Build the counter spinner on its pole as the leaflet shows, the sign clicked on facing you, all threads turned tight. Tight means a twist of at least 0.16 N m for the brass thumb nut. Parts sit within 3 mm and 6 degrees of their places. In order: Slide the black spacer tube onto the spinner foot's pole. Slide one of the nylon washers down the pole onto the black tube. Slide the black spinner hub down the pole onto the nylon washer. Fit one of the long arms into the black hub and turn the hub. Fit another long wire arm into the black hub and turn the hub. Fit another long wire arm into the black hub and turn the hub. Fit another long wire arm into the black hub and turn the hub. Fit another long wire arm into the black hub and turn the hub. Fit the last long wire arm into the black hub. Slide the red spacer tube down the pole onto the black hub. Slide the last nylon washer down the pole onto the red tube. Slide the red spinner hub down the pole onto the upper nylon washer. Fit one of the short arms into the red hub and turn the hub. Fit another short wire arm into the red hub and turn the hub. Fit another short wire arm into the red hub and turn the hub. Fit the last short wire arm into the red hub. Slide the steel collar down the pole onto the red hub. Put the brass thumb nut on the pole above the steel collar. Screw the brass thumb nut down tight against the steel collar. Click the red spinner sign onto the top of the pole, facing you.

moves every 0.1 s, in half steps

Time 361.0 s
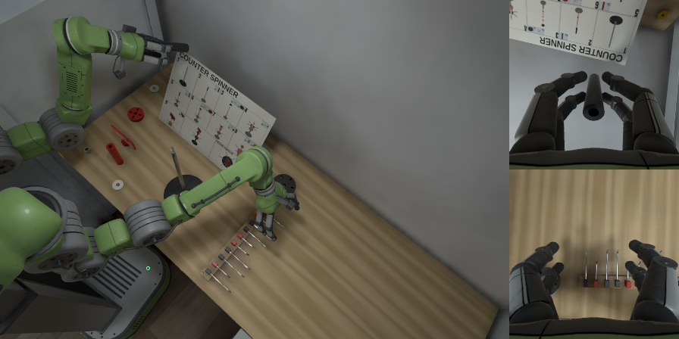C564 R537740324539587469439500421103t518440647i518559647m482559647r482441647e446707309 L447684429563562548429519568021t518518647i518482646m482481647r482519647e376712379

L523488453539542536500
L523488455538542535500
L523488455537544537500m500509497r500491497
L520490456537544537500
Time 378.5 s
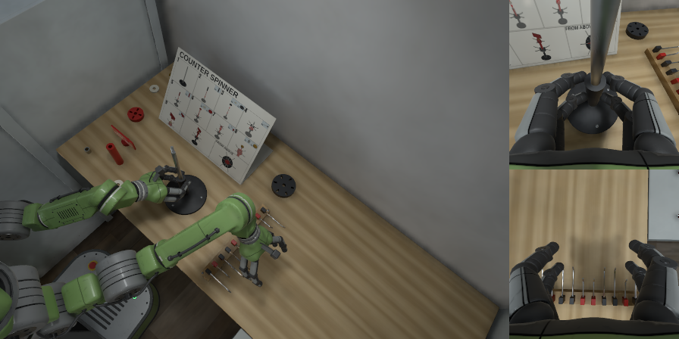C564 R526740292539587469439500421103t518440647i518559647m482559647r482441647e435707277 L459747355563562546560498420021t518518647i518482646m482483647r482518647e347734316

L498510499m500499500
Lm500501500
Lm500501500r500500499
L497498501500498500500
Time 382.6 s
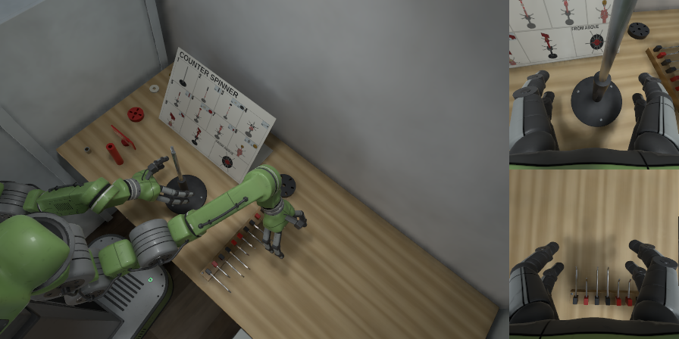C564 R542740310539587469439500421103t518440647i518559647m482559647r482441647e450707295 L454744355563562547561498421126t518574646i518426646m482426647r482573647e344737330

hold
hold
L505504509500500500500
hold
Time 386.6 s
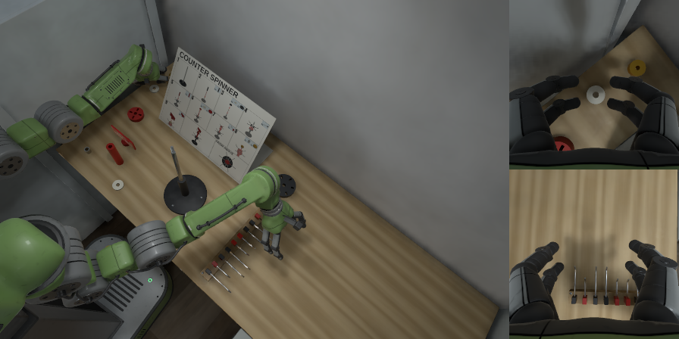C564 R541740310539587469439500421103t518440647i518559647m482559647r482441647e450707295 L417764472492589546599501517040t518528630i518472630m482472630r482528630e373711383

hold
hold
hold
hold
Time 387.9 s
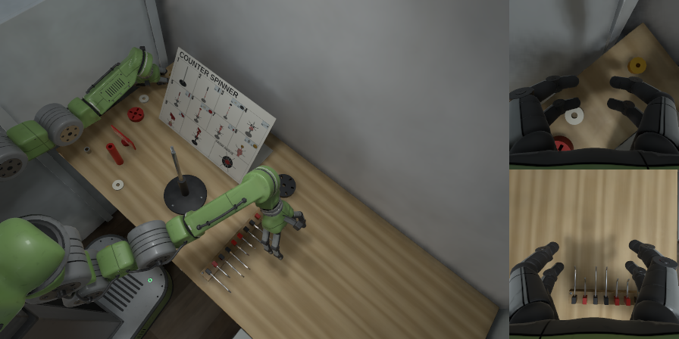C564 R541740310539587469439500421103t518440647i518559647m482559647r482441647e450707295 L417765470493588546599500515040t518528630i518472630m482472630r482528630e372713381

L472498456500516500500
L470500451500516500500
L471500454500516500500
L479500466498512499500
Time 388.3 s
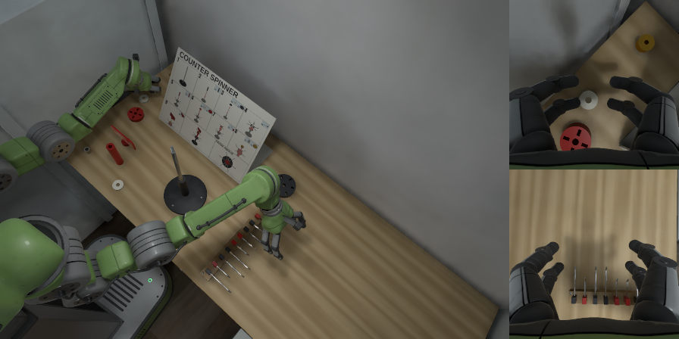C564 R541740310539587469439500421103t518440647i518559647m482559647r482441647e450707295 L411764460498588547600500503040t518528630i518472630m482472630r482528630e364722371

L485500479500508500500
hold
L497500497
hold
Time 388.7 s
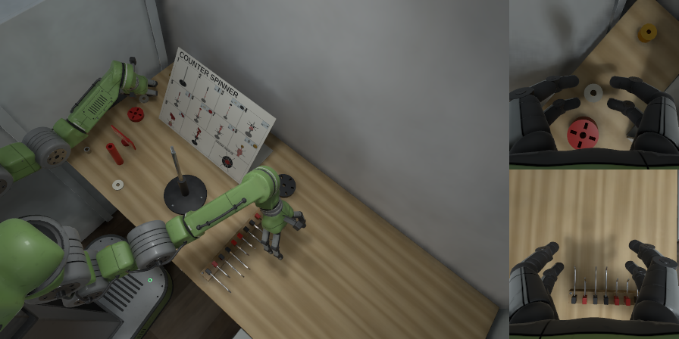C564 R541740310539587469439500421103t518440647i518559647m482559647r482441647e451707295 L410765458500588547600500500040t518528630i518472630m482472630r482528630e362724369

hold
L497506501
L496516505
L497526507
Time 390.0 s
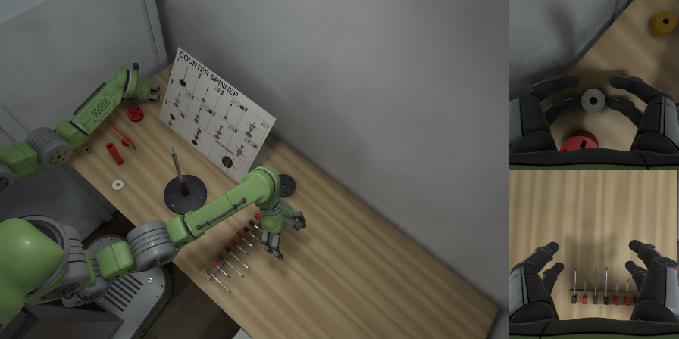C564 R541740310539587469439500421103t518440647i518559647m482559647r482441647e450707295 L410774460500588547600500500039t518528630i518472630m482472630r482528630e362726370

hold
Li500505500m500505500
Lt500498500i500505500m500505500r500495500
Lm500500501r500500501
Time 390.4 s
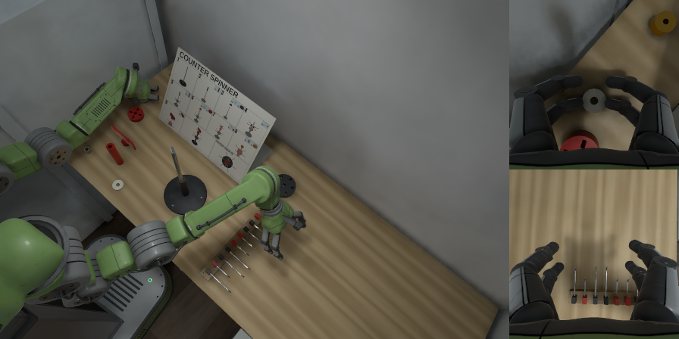C564 R541740310539587469439500421103t518440647i518559647m482559647r482441647e450707295 L410774460500588547600500500027t518522630i518478630m482477631r482524631e362726370

Lt500499500m500499500r500501500
Lt500501500i500502500m500503499r500497499
Lt500500499i500504498m500507497r500493497
Lt500498499i500505498m500508498r500492498
Lm500507498
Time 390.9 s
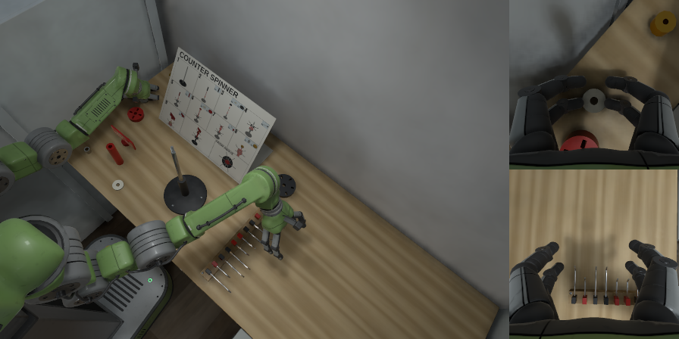C564 R541740310539587469439500421103t518440647i518559647m482559647r482441647e450707295 L410774460500588547600500500024t518522630i518482630m482477630r482523631e362726370

Lt500498499i500503499m500508497r500492497
Lt500498499i500503499m500509497r500491496
Li500503499m500510496r500490496
Li500503499r500489496
Lt500501502i500494503m500503500r500496500
Li500493503r500496499
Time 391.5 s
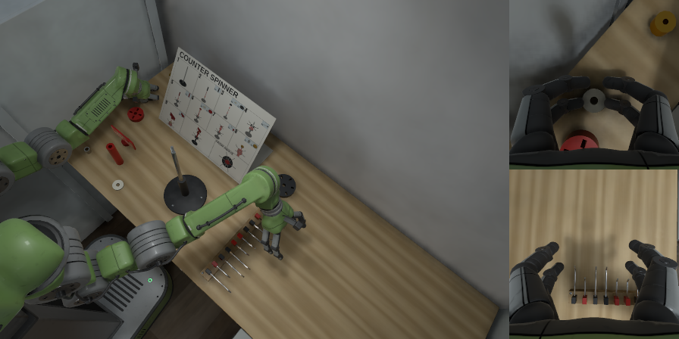C564 R541740310539587469439500421103t518440647i518559647m482559647r482441647e450707295 L410774460500588547600500500016t518518629i518487628m482478631r482523631e362726370

Lm500504500r500495499
L496498498
L496490498m500505499r500494498
L498476499m500506499r500493498
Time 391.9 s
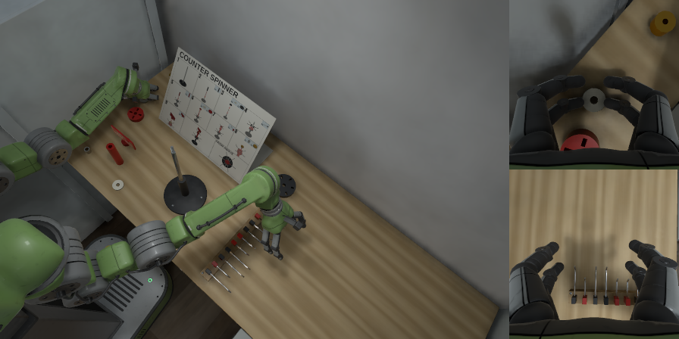C564 R541740310539587469439500421103t518440647i518559647m482559647r482441647e450707295 L410773459500588547600500500023t518520631i518480631m482478632r482522632e362726369

L500456500
L498450499m500506498r500493498
L496458498m500507497r500493497
L496474498
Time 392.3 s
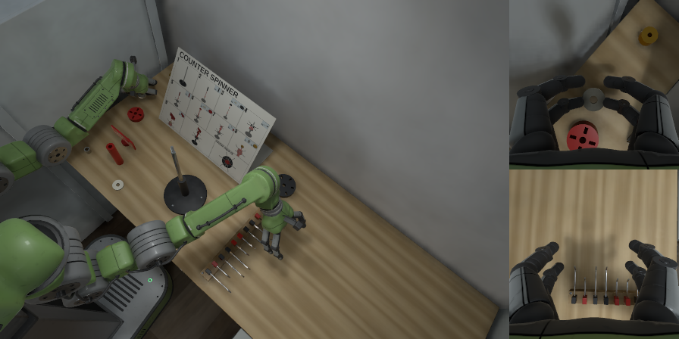C564 R541740310539587469439500421103t518440647i518559647m482559647r482441647e450707295 L410765460500588547600500500023t518520631i518480631m482478632r482522632e362723370

Lm500508496
L498496499r500492496
Lm500509495
L498498499
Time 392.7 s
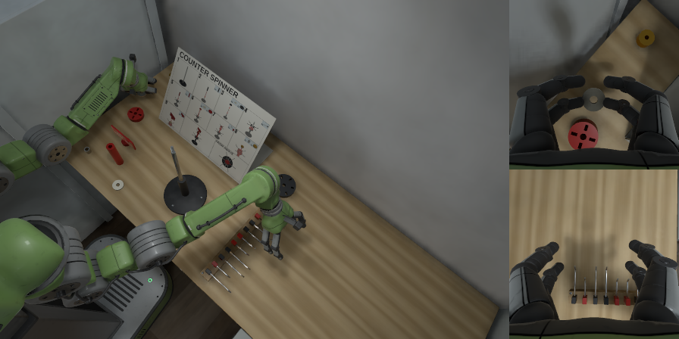C564 R541740310539587469439500421103t518440647i518559647m482559647r482441647e450707295 L410763460500588547600500500023t518520631i518480631m482478632r482522632e363723370

hold
Lm500510495r500491495
L499496497r500490495
L503488493498502499500m500510495
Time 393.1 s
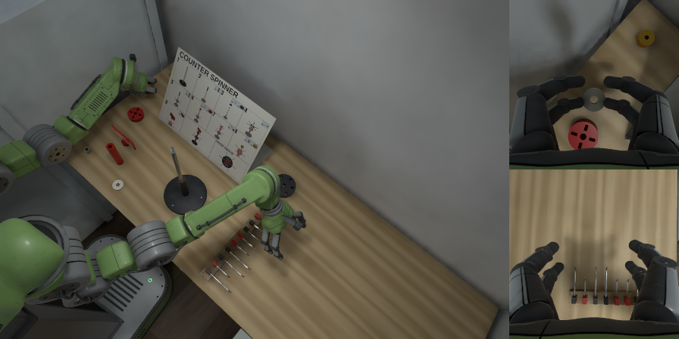C564 R541740310539587469439500421103t518440647i518559647m482559647r482441647e450707295 L410763460500588547600500500023t518520631i518480631m482478632r482522632e363723370

L509474482497508501500m500511494r500489494
L519454469497512501500
L528436457497516503500r500488494
L540422449497522503500m500512494
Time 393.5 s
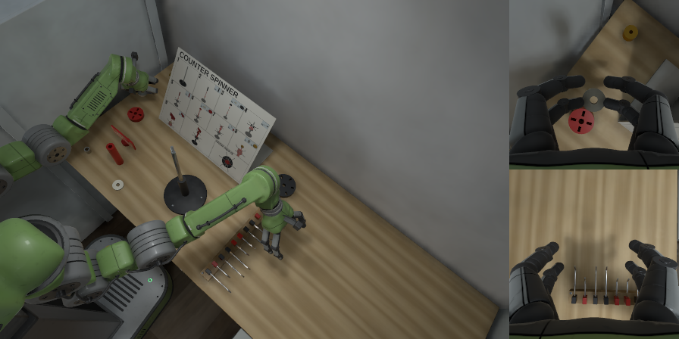C564 R541740310539587469439500421103t518440647i518559647m482559647r482441647e450707295 L413756455502589546600501493023t518520631i518480631m482478631r482522631e364720369

L546416445497524503500
L549416442497524503500r500487494
L554416442495524502500m500513493
L556418443495524502500r500486493
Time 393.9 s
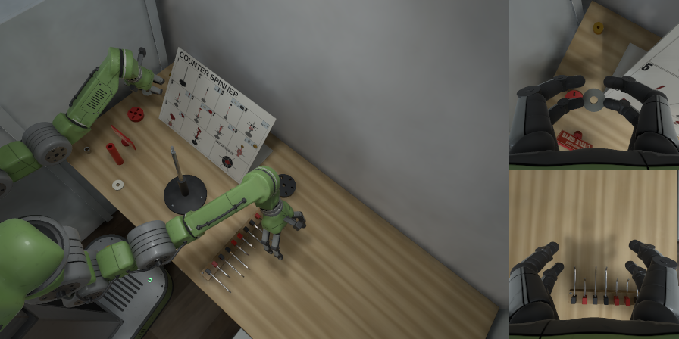C564 R541740310539587469439500421103t518440647i518559647m482559647r482441647e450707295 L425737442509590543597503474023t518520631i518480631m482478631r482522631e369713366

L558418442497524501500m500514493
L560420442497524501500
L562424443496524500500r500485493
L564426444497524501500m500515492r500485492
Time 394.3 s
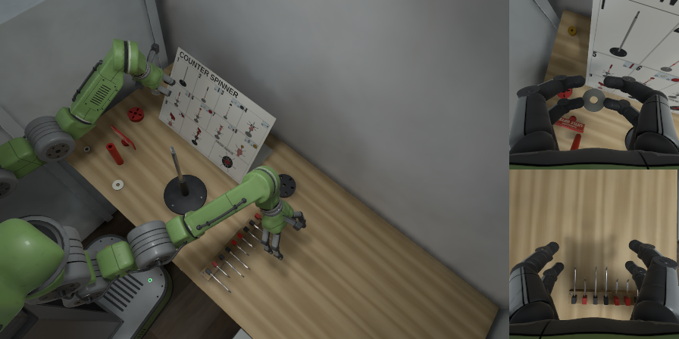C564 R541740310539587469439500421103t518440647i518559647m482559647r482441647e450707295 L439721430515591539590503458023t518520631i518480631m482478631r482522631e376702364

L564426444498524499500
L565428442499524497500r500484492
L565428442499524497500m500516492
L567428443499524497500
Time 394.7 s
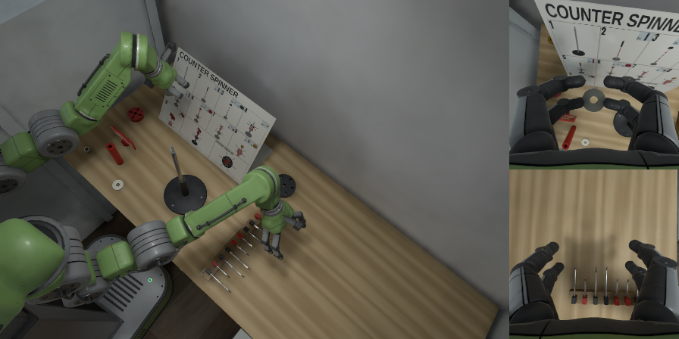C564 R541740310539587469439500421103t518440647i518559647m482559647r482441647e450707295 L452707419521591536583503444023t518520631i518480631m482478631r482522631e384690362

L566430445499524497500m500517491r500483491
L566432445500522496500
L564432444500522496500r500482491
L555438449502520496500
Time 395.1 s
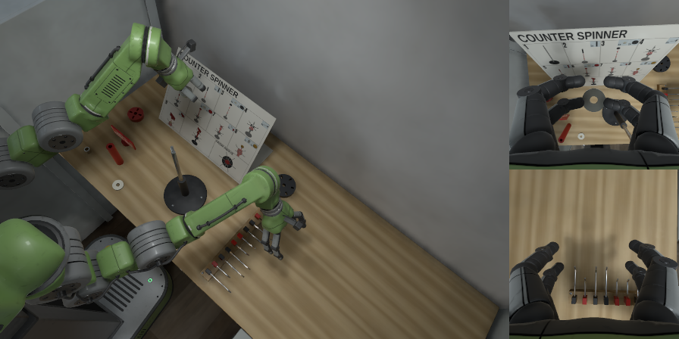C564 R541740310539587469439500421103t518440647i518559647m482559647r482441647e450707295 L467693407528591531572502431023t518520631i518480631m482478631r482522631e392677359

L545448458502518496500m500518490r500482490
L532464470500512496500r500481490
L516478481500508496500m500519490
hold
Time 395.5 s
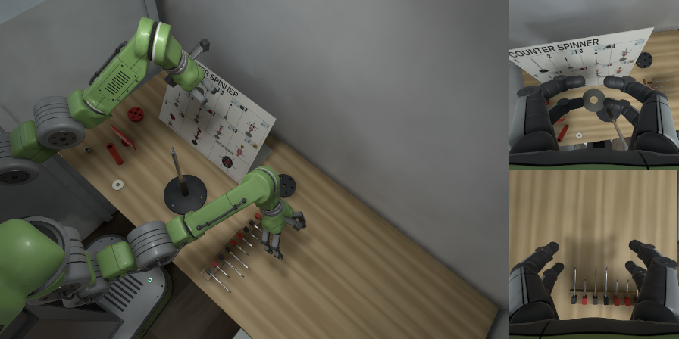C564 R541740310539587469439500421103t518440647i518559647m482559647r482441647e450707295 L476684399532590528564501424023t518520631i518480631m482478631r482522631e397670357

L498496499m500519489r500480489
Lm500520489
hold
Lr500479489
hold
L494498500m500521488r500478488
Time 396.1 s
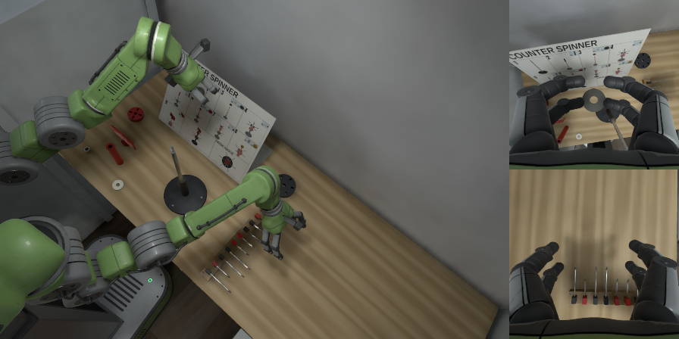C564 R541740310539587469439500421103t518440647i518559647m482559647r482441647e450707295 L477683399533590528564500423023t518520631i518480631m482478631r482522631e397670357

hold
hold
Lm500522488
Lm500522487r500477487
hold
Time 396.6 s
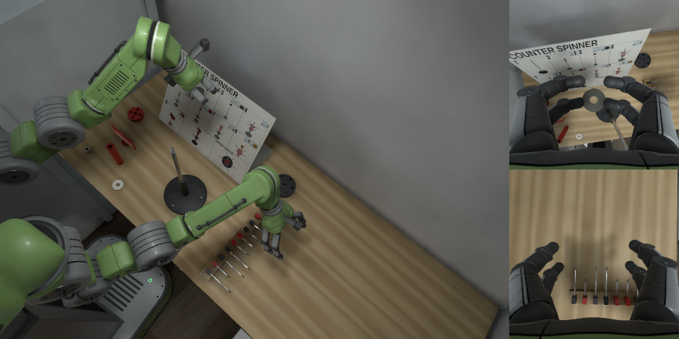C564 R541740310539587469439500421103t518440647i518559647m482559647r482441647e450707295 L477683399533590528564500423023t518520631i518480631m482478631r482522631e396670357

Lm500523487 B495498500
Lr500476487 B482495500
Lm500523486r500476486 B466491500
Lm500524486 B454488500
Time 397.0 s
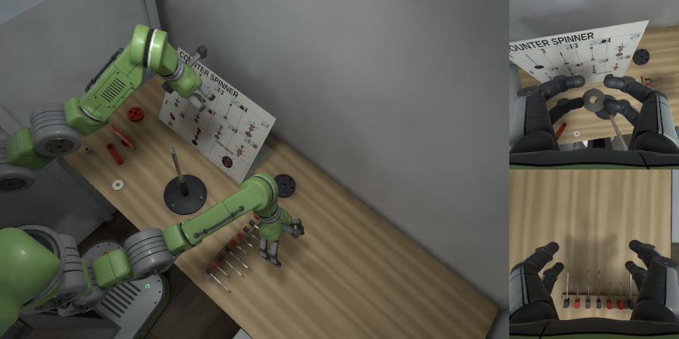C564 R539740302539587469439499421103t518440647i518559647m482559647r482441647e448707288 L474684391533590527564500423023t518520631i518480631m482478631r482522631e394670350

Lr500475486 B448486500
B449486500
Lm500525485r500475485 B456488500
B469491500
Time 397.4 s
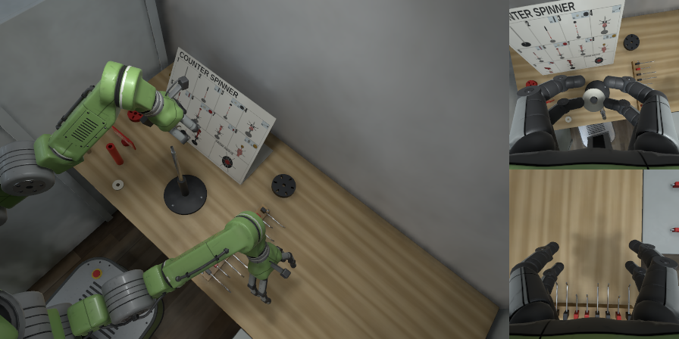C564 R531739279539587470439501421103t518440647i518559647m482559647r482441647e442707268 L467682367534590528564501423023t518520631i518480631m482478631r482522631e388670329

Lr500474485 B485496500
hold
Lm500526484r500474484
Lr500473484
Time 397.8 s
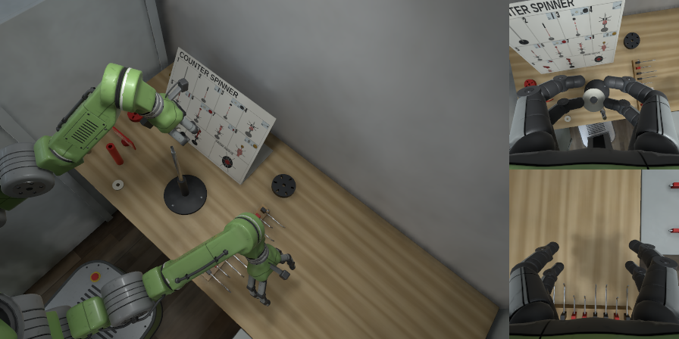C564 R531740280539587469439500421103t518440647i518559647m482559647r482441647e440707264 L467684369533590527564500423023t518520631i518480631m482478631r482522631e387670326

hold
Lr500473483
Lm500527483
Lr500472483
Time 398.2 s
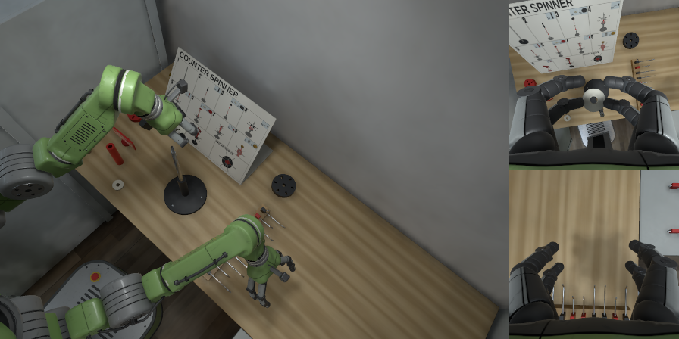C564 R531740278539587470439500421103t518440647i518559647m482559647r482441647e440707264 L467682367533590528564500423023t518520631i518480631m482478631r482522631e387670326

hold
Lm500528482r500472482
hold
hold
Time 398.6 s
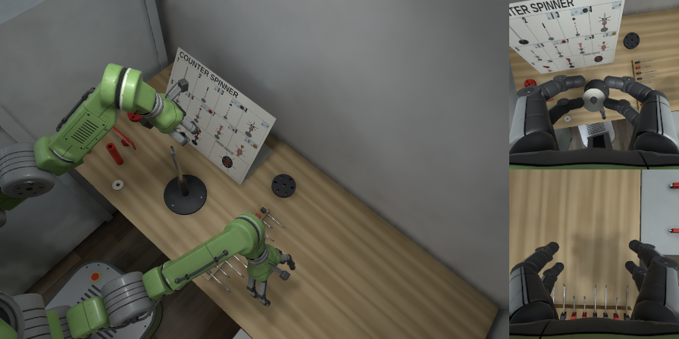C564 R531740279539587469439500421103t518440647i518559647m482559647r482441647e440707264 L467683368533590528564500423023t518520631i518480631m482478631r482522631e387670326

hold
hold
Lr500472481
Lm500528481
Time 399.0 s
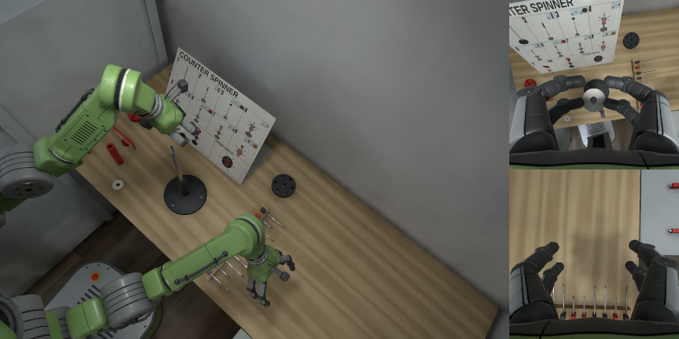C564 R531740279539587469439500421103t518440647i518559647m482559647r482441647e440707264 L467683367533590528564500423023t518520631i518480631m482478631r482522631e387670326

L495500496
L492498488
L488498478
L482500465
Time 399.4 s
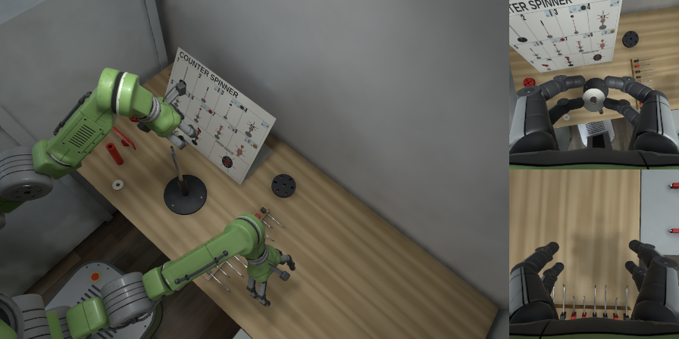C564 R531740279539587469439500421103t518440647i518559647m482559647r482441647e440707264 L465683365534590528564500423023t518520631i518480631m482478631r482522631e386671324

L481504462
L483504467499500502500
L488508478m500529481
L492512488
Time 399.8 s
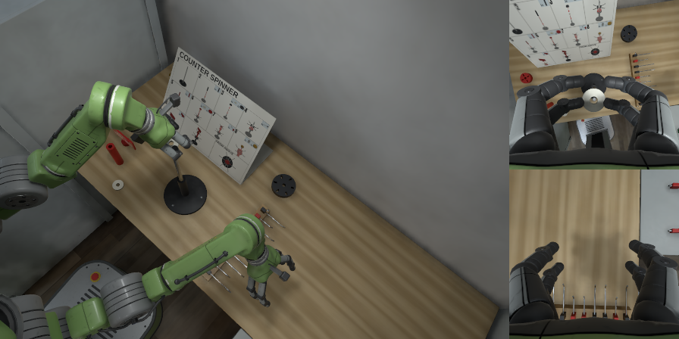C564 R531740279539587469439500421103t518440647i518559647m482559647r482441647e440707264 L463684359533590528564500423023t518520631i518480631m482478631r482522631e384674321

L495516496r500471480
L496520498
L496526498
L496532498
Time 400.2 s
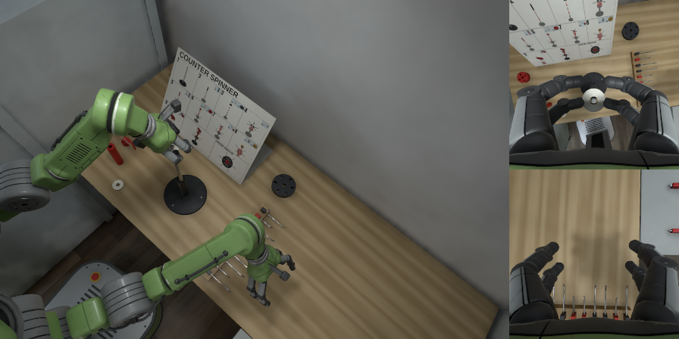C564 R531740279539587469439500421103t518440647i518559647m482559647r482441647e440707264 L463690358533590528564500423023t518520631i518480631m482478631r482522631e383677320

L496534498
L496536500
L496534500503500499500
L494534500504500495500
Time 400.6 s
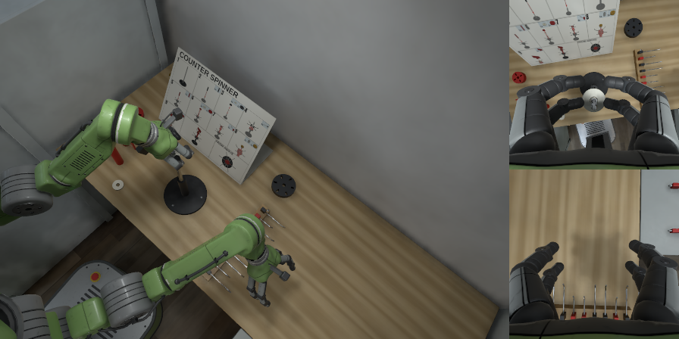C564 R531740279539587469439500421103t518440647i518559647m482559647r482441647e440707264 L463697358533590529564501423023t518520631i518480631m482478631r482522631e382684320

L494534498509500489500
L493532495516500483500
L491528494521500476500
L491526494522500472500
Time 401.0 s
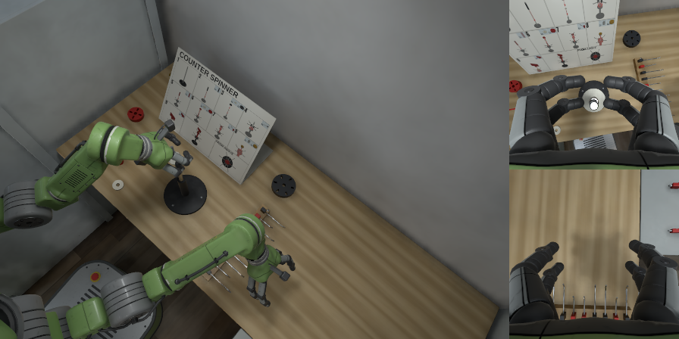C564 R531740279539587469439500421103t518440647i518559647m482559647r482441647e440707264 L462704358546580539564501423023t518520631i518480631m482478631r482522631e376698316

L491530494522500472500
L491540494521500474500
L493560495516500481500
L493580497509500489500
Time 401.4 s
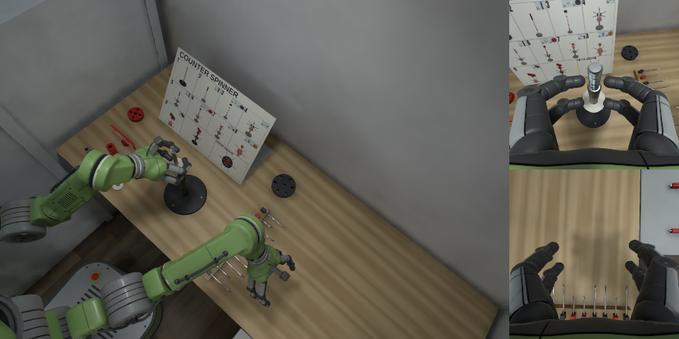C564 R531740279539587469439500421103t518440647i518559647m482559647r482441647e441707264 L462713357558566549564501423023t518520631i518480631m482478631r482522631e366716311

L494594498
L496600498
L496588498
L496570498
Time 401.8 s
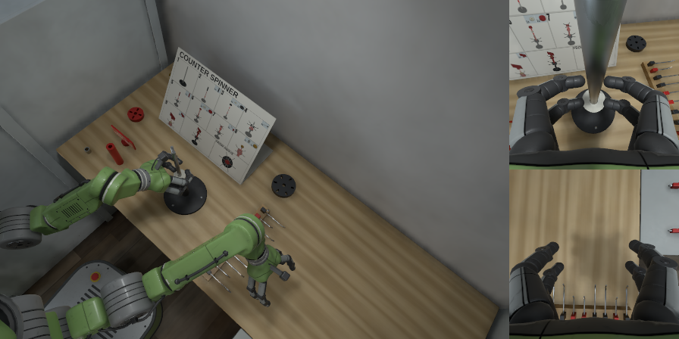C564 R531740279539587469439500421103t518440647i518559647m482559647r482441647e441707264 L462732357558565549564501423023t518520631i518480631m482478631r482522631e359726309

L496548498
L496526498
L496512498
hold
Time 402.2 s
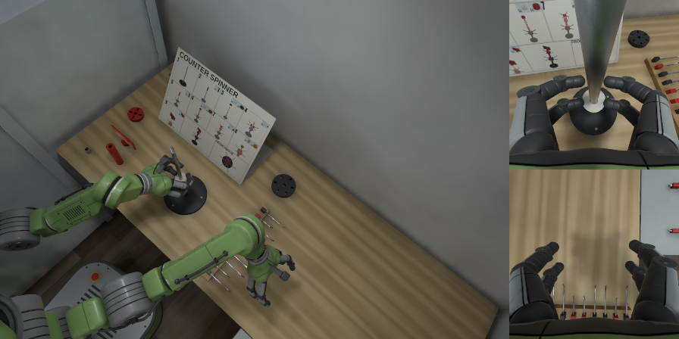C564 R531740279539587469439500421103t518440647i518559647m482559647r482441647e441707264 L462737357558565549564501423023t518520631i518480631m482478631r482522631e357729308

hold
hold
Lt500502502i500498502m500500502r500500502
Lt500513511i500487511m500489511r500511511
Lt500532517i500467517m500469517r500531517
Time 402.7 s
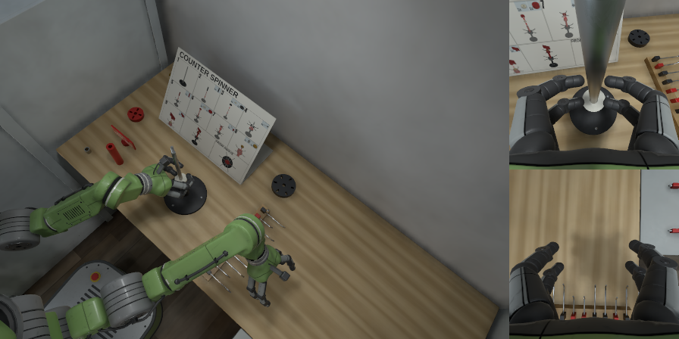C564 R531740279539587469439500421103t518440647i518559647m482559647r482441647e441707264 L462737357558565549564501423030t518523634i518477634m482477634r482523634e357729308

Lt500544514i500458514m500458514r500542514
Lt500536506i500463506m500463506r500537506
Lt500525499i500474499m500474499r500526499
Lm500487498
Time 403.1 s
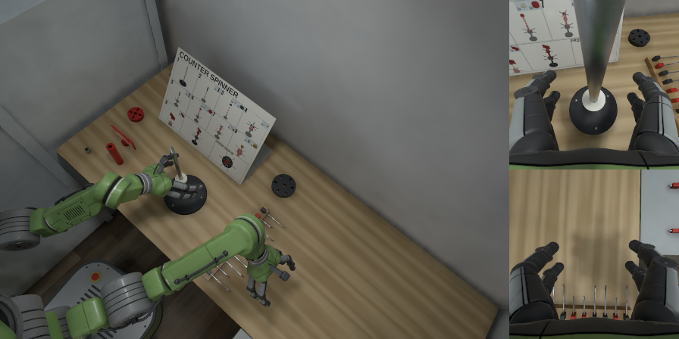C564 R531740279539587469439500421103t518440647i518559647m482559647r482441647e441707264 L462738357558565549564501423114t518565648i518436648m482435648r482565648e357729308

hold
hold
R499498513501496498500 L496492498
R502500527499492497500 L496486498
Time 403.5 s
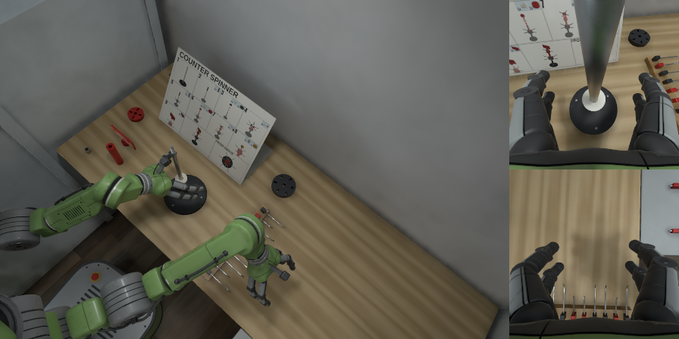C564 R531740280540587470439500420103t518440647i518559647m482559647r482441647e441707264 L462737357558565549564501423126t518574647i518426647m482427647r482574647e357729308

R507502552498484495500 L490478494
R510504575497478492500 L481470488
R512504593497472490500 L467464480
R512506604496466488500 L454460475499500502500
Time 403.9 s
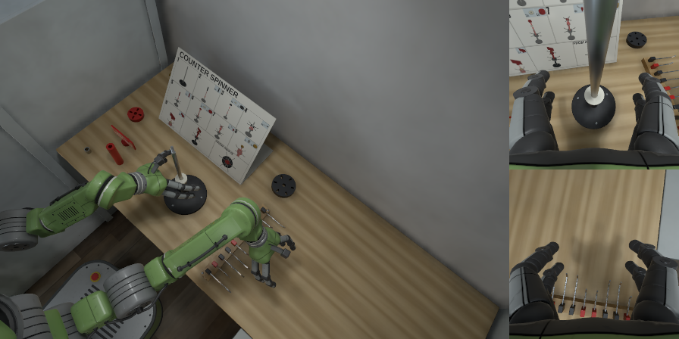C564 R534741295548584474452501412103t518440647i518559647m482559647r482441647e442708270 L458731355558565549564501423126t518574647i518426647m482427647r482574647e356728308

R512508609496464488500 L438454481499498508500
R512510609498464488500 L429446495497496512500
R514514609500464489500 L419440512494496515500
R514516607501462487500 L411440527493496517500
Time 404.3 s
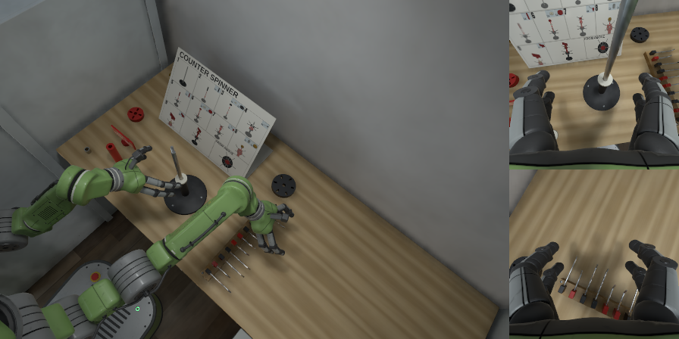C564 R537743315558580484472501404103t518440647i518560647m482560647r482441647e443709278 L446722353554569549565503424126t518574647i518426647m482426647r482574647e351724307

R513518605501462487500 L405446537494496515500
R513522605501462487500 L399454541495496511500
R514526603502462486500 L397462546496496509500
R515530601502460486500 L395470550498496506500
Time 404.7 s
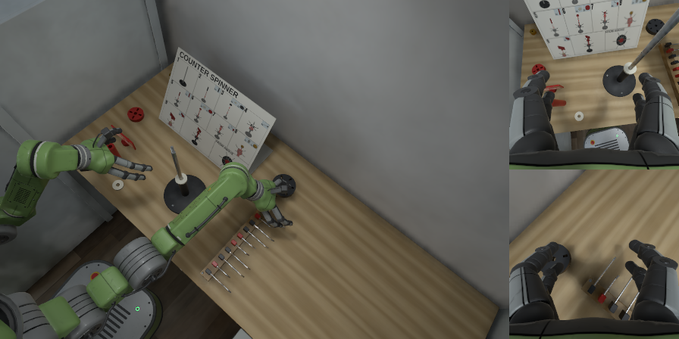C564 R542749341567574501502501400103t518440647i518560647m482560647r482441647e445710286 L423711362547575547566506425126t518574647i518426647m482426647r482574647e345719310

R515534597504462484500e505504515 L399480556499496502500e465504516
R514536592504464484500 L403488564503496499500
R514534577503468486500 L413496577505498493500
R512524561503474488500 L427502585505498489500
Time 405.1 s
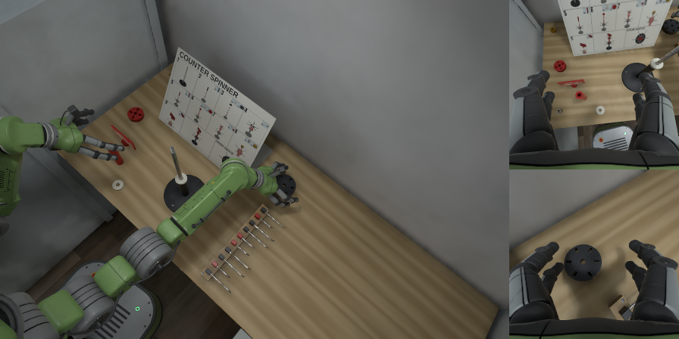C564 R546756360571567519526500403103t518440647i518560647m482560647r482441647e448710292 L404708375548573548567505426126t518574647i518426647m482426647r482574647e337721312

R507518535503484493500 L446508584506498485500
R503508519502490494500 L465510574507500483500
L482508555505500487500
L493504534504500491500
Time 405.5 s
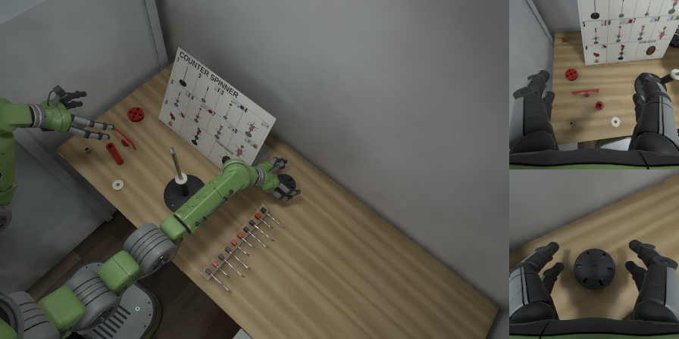C564 R547759366572564525534499406103t518440647i518560647m482560647r482441647e449710293 L396710390555567550567501426126t518574647i518426647m482426647r482574647e333727317

R497498497502500501500 L498502514
hold
hold
hold
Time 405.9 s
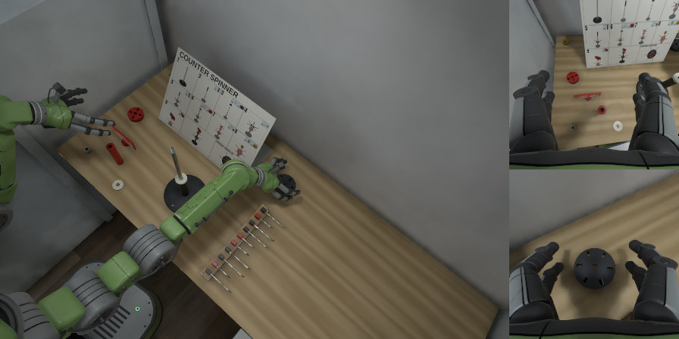C564 R547759366572564526534500406103t518440647i518560647m482560647r482441647e449710293 L396710393557565551567500426126t518574647i518426647m482426647r482574647e333727318

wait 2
R499496497 L499500497
hold
L501500498
R499498497
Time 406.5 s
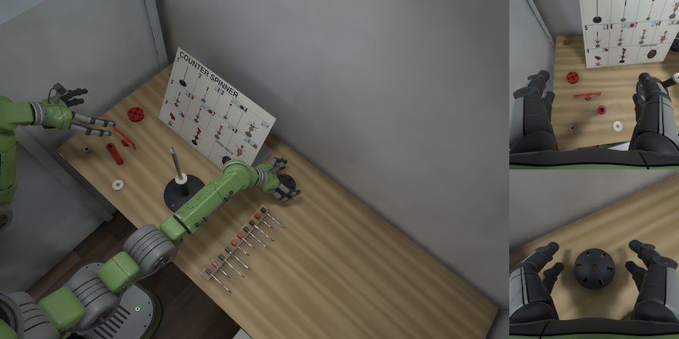C564 R547759366572564526534500406103t518440647i518560647m482560647r482441647e449710293 L397711393556565551567500426126t518574647i518426647m482426647r482574647e333728318

hold
hold
R500504500
R502514501
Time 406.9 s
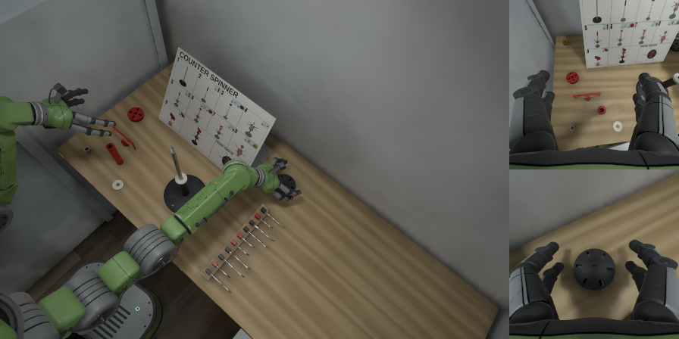C564 R547760366572564526534500406103t518440647i518560647m482560647r482441647e449710293 L397711393556565551567500426126t518574647i518426647m482426647r482574647e333728318

R504526502
R504532502
R502530501
R500526500
